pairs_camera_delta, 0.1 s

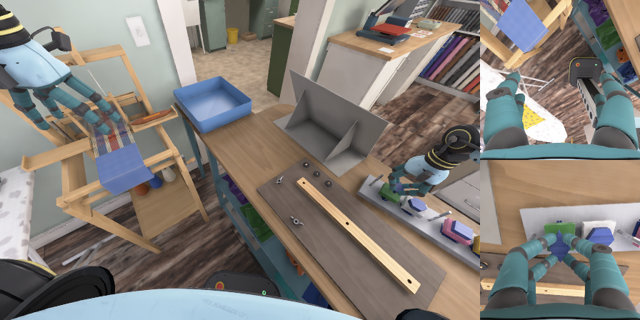R 532 88 553, 0 62 79, 67 58 -46, 7, tips 19 -12 130, 19 11 130, -19 12 130, -19 -11 130. L -324 -80 334, 0 62 78, 99 8 -7, 112, tips 19 66 131, 19 -66 131, -19 -66 131, -19 66 131. Base. Camera 575, 0 -62 -78

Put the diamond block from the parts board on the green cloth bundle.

R: position x=+0 y=+7 z=+8 grip=-7 thumb thumb_x=+0 thumb_y=+15 thumb_z=-7 index index_x=+0 index_y=-26 index_z=-14 middle middle_x=+0 middle_y=-25 middle_z=-14 ring ring_x=+0 ring_y=+25 ring_z=-14 | L: position x=+0 y=+0 z=+0 rotation rx=+0.1 ry=+0.0 rz=+0.0 | base forward=+0 left=+0 turn_left=+0.0
